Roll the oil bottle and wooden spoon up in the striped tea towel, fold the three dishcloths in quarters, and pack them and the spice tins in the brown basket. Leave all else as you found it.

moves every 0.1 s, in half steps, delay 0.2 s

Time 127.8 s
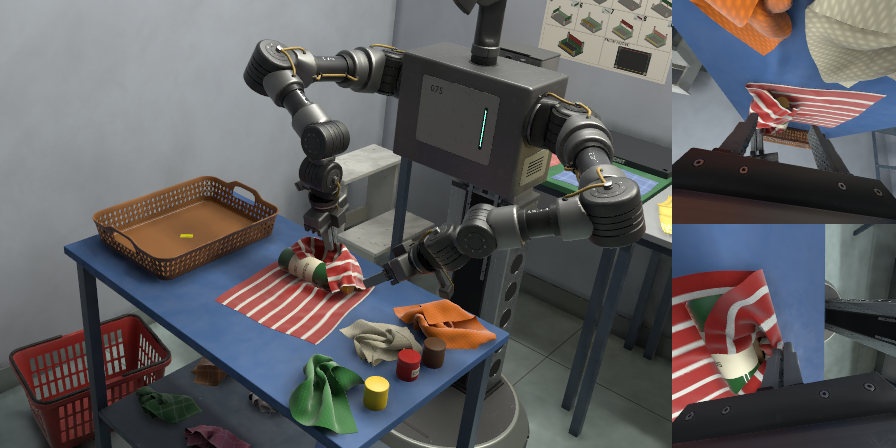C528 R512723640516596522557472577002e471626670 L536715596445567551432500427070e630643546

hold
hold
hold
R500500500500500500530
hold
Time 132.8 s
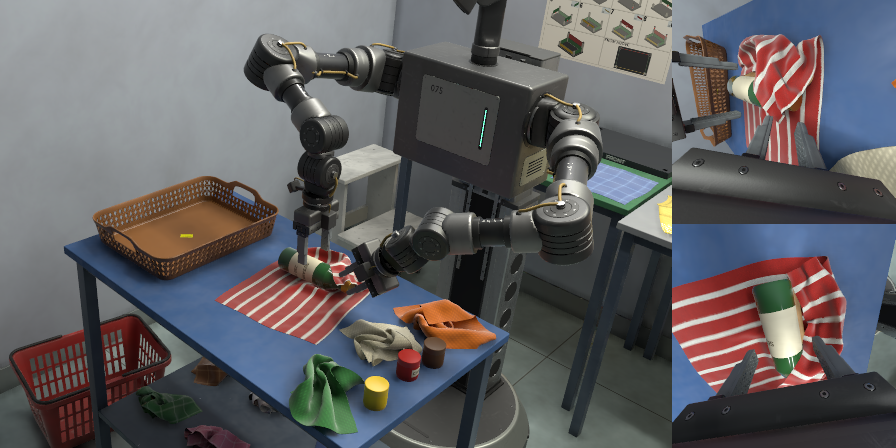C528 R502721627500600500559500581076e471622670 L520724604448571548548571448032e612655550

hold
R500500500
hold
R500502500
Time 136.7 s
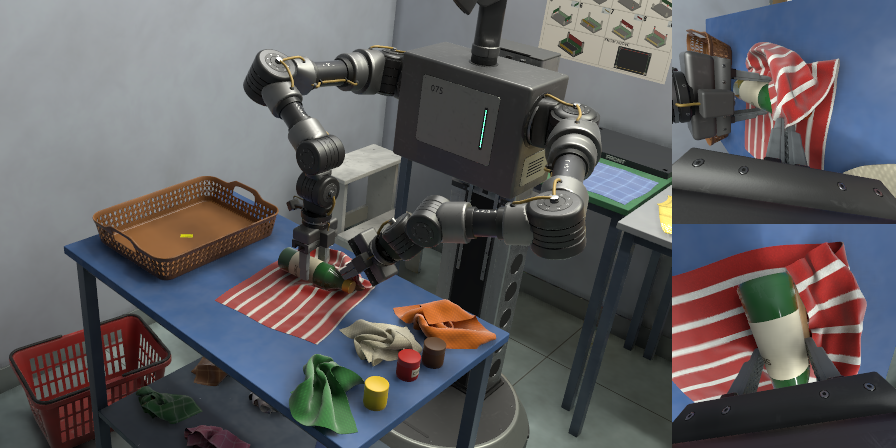C528 R502733627501600500559500581057e471631669 L520721609451574546554568450002e609653551

L545496526484500483500
L545496526483500482500
L545496526483500482500e458454514
L541496524484500483500
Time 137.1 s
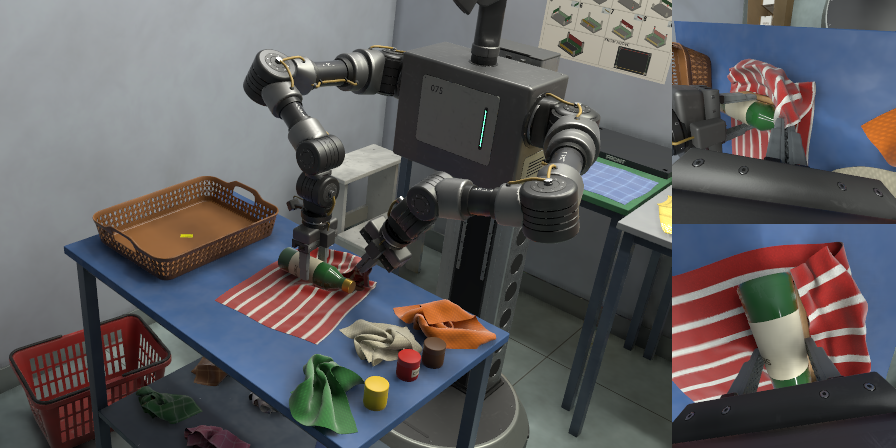C528 R502733627501600500559500581057e471631669 L530720615461584537562554443002e605646552

L526496514
L509498505497502496500
hold
hold
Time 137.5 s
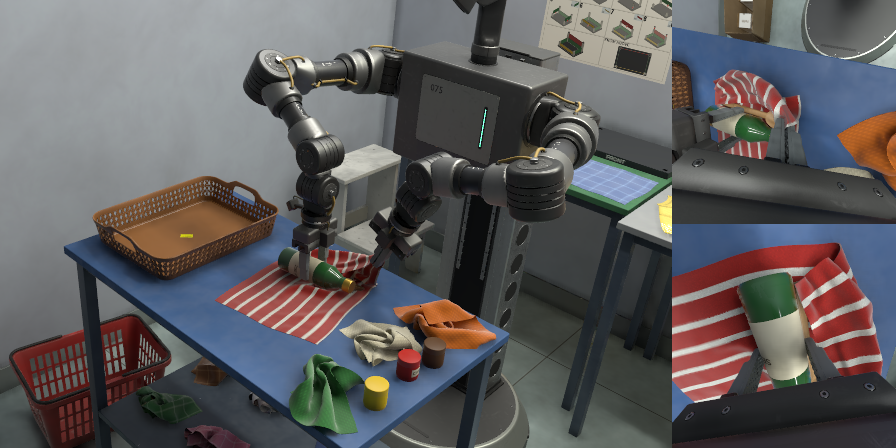C528 R502733627501600499559500581057e471631669 L537719619469590530566543438002e598638554

R498494499
R496490495 L500500500
R495486493
R497484494
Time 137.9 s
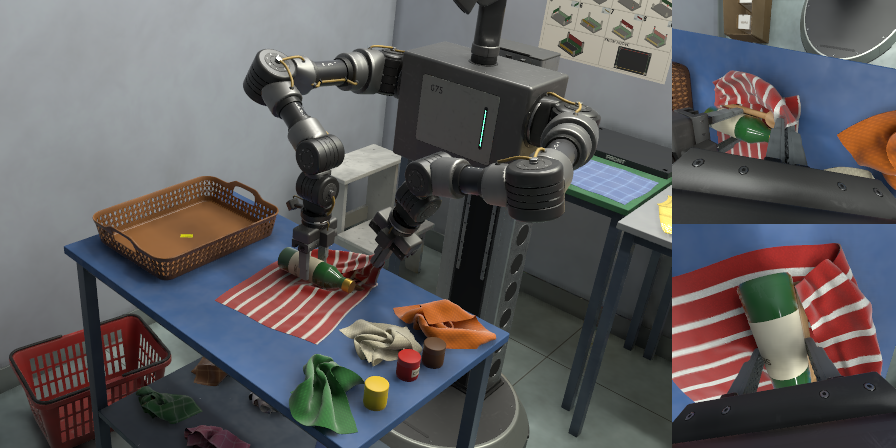C528 R502733627501600500559500581057e471631669 L537719619469590530566543438002e597638555

R497482496502500501500 L502500501498498499500
R496484495
R488490489499496502500
R481496481499492502500
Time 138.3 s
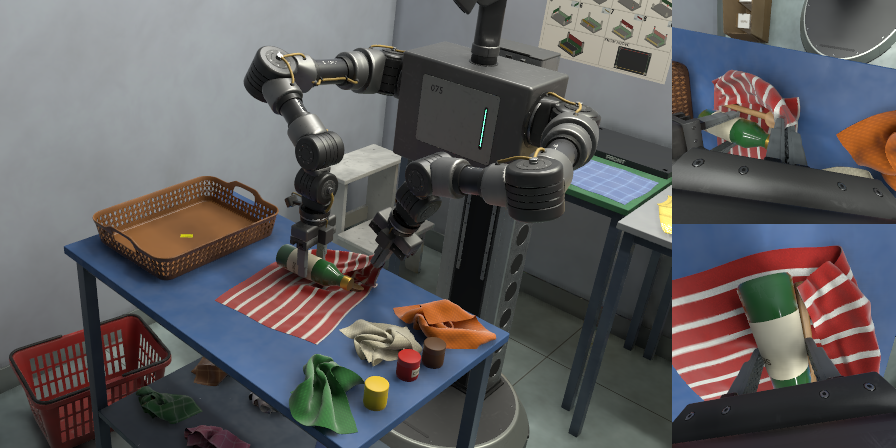C528 R501730625500600501559499581057e471629669 L537719619470591529566542438002e597638555

R477498476500490500500
R477498479500492500500
R487500486
R494502494
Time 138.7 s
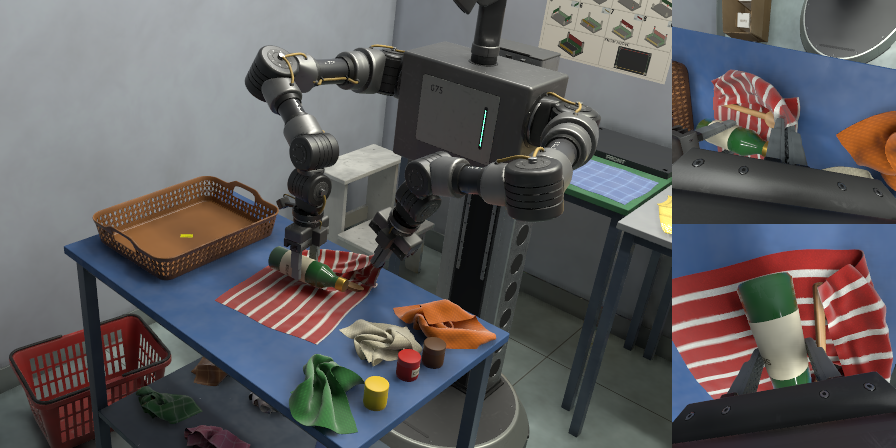C528 R496730621500600500554499584057e472628668 L537719619470591529566542438002e597638555

R499504497
R499504497
R499506497
R496506498
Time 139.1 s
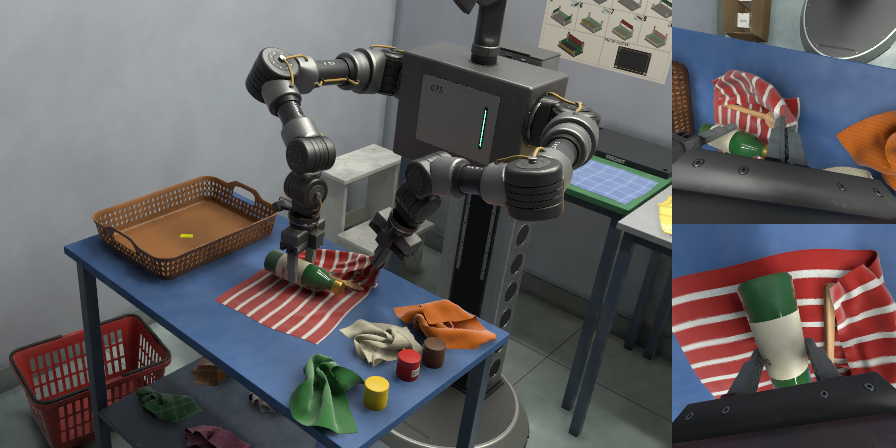C528 R495731620500600500554500584057e472629667 L537719619470591529566542438002e597638555

R498504499
R498502499
hold
R500498500
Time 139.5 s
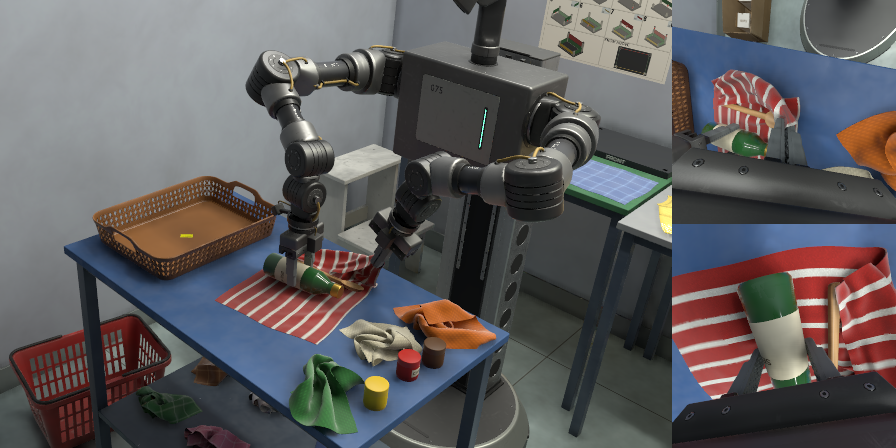C528 R494733619500600500554500584057e473631667 L537719619470591529566542438002e597638555

hold
hold
R500502500500500500513
hold
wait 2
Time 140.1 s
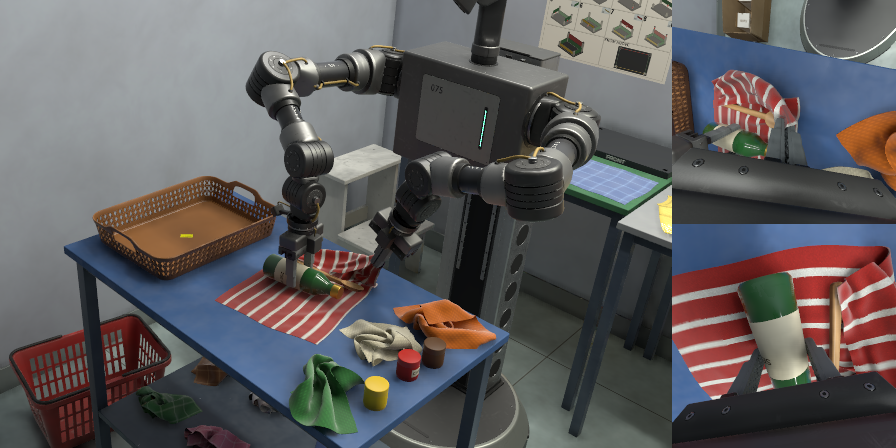C528 R494733619500600500554500584063e472631667 L537719619470591529566542438002e597638555

hold
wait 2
R501500503
hold
hold
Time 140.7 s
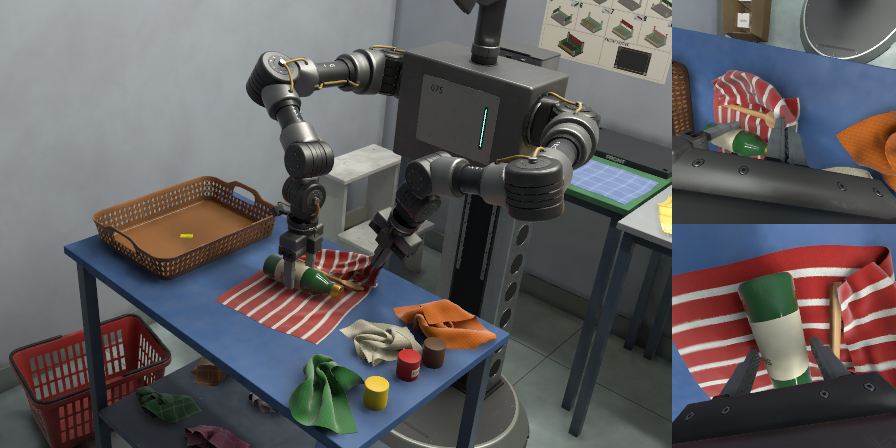C528 R494733619500600500554500584070e473631666 L537719619470591529566542438002e597638555

hold
R499482502e501480503
R499466502
R499460502
R499460502
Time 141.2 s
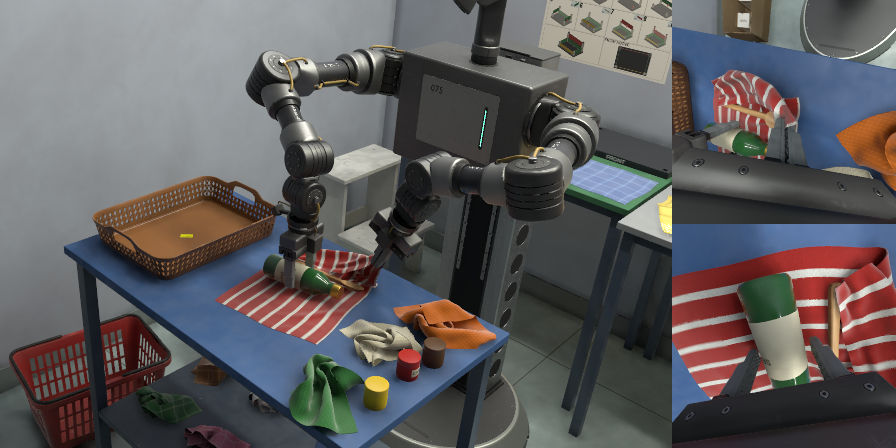C528 R494732619500600500554500584070e472630667 L537719619470591529566542438002e597638555

R499460502
R500462500
R502478501
hold
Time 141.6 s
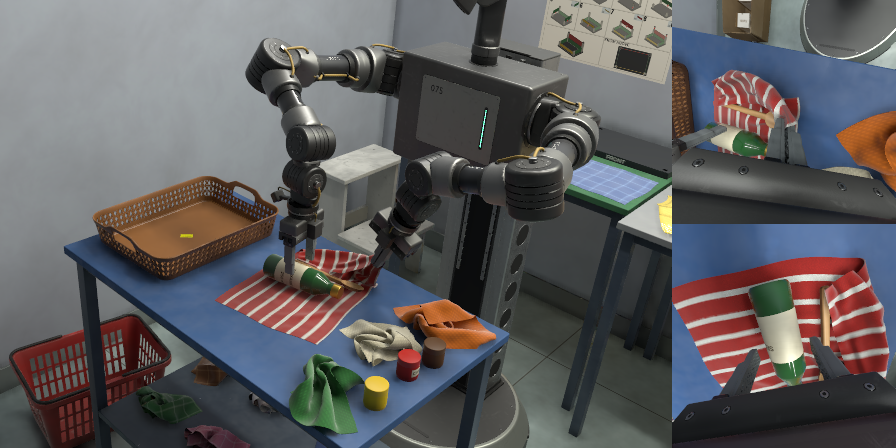C528 R494723620500600500554500584070e472623669 L537719619470591529566542438002e597638555

hold
hold
hold
R493504535500496500466
R488508569500494500500
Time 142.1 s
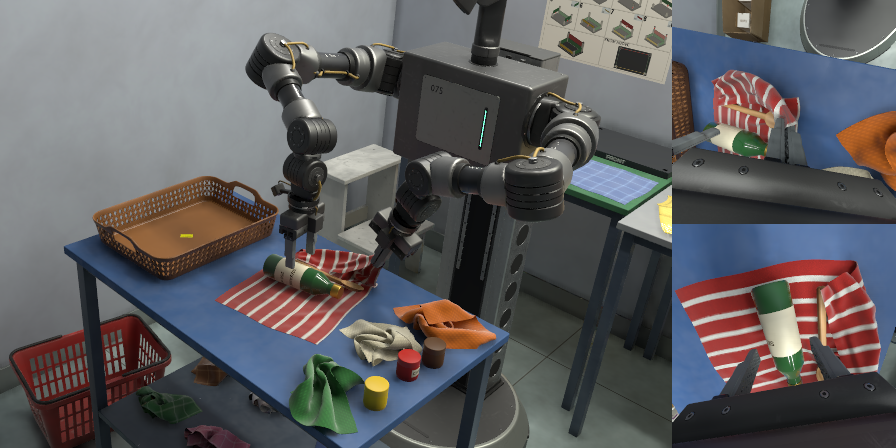C528 R494720620500600500554500584070e472622669 L537719619470591529566542438002e597638555

R484512585500494500500
R484512585500492500500e462498559
R485512583500492500500e467496557
R487510575500494500500
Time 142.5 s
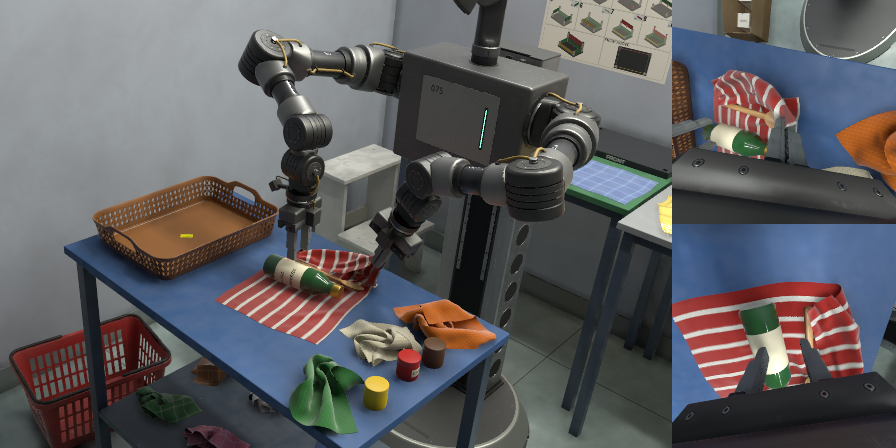C528 R492722631500600500551500586037e466622677 L537719619470591529566542438002e597638555

R493506546
R498502517
hold
hold
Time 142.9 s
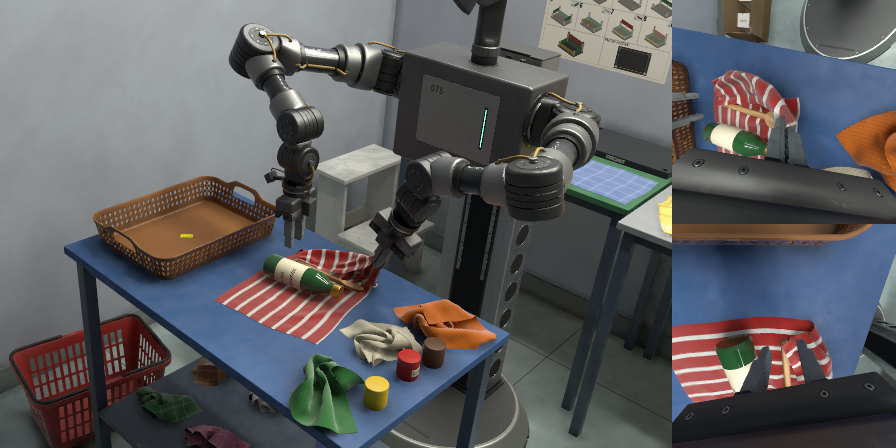C528 R489724646500600499547501588036e460622689 L537719619470591529566542438002e597638555

R501500498
hold
R503504499500496500494
R510512494500492500500
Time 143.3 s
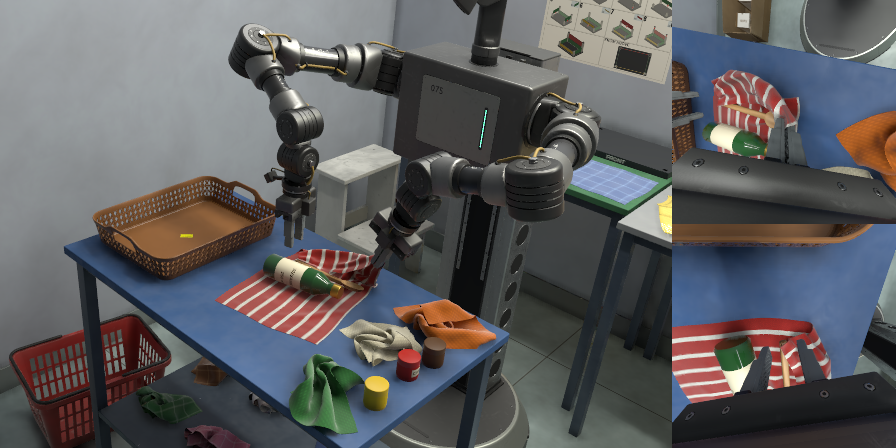C528 R489724646500600500547500588036e460622689 L537719619470591529566542438002e597638555

R514518491500490500500
R515518490502488501500
R515518490502488501500
R515518492500488500500
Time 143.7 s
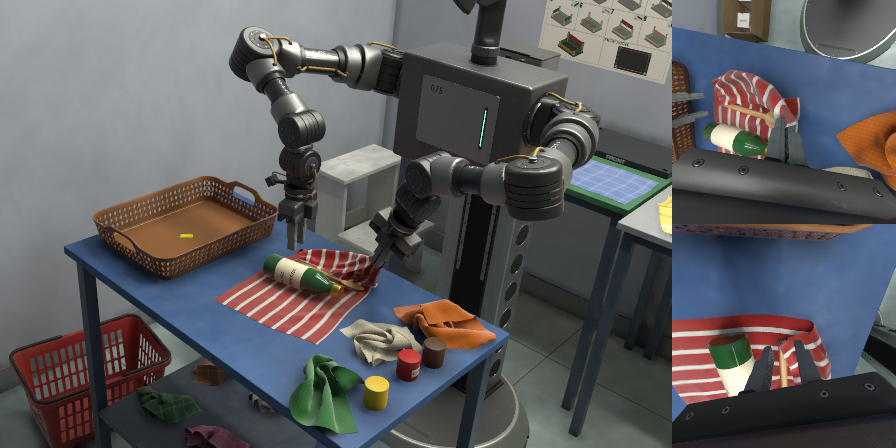C528 R491727645500600500543500590030e460624686 L537719619470591529566542438002e597638555

R512518495501490498500
R506516497
R501516498
R500518500
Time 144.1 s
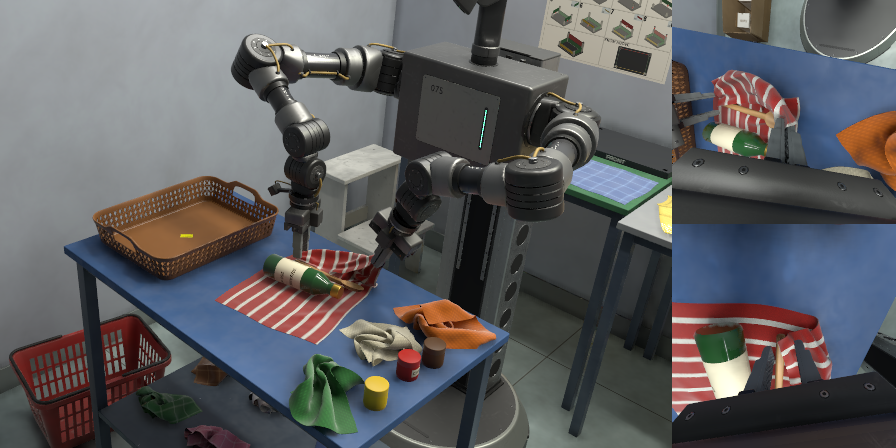C528 R494730644500600501535499594030e462626682 L537719619470591529566542438002e597638555

R499514502
hold
R500500500
hold
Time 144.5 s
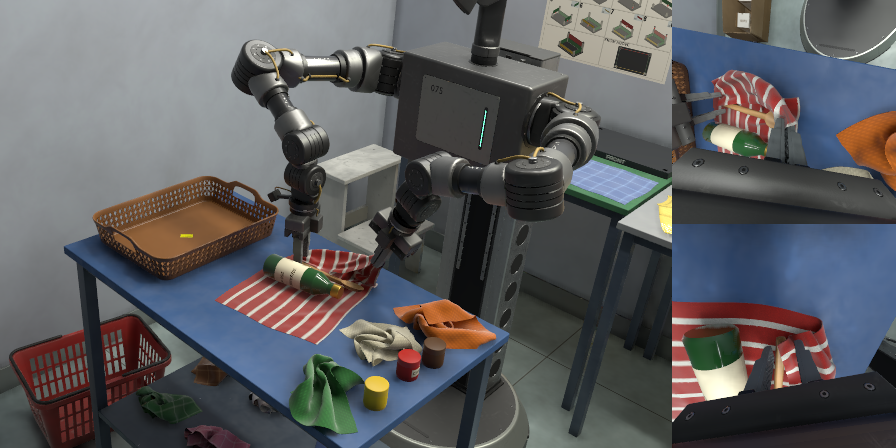C528 R494734643500600501534499594030e462629681 L537719619470591529566542438002e597638555

hold
R500500500499500502470
hold
hold
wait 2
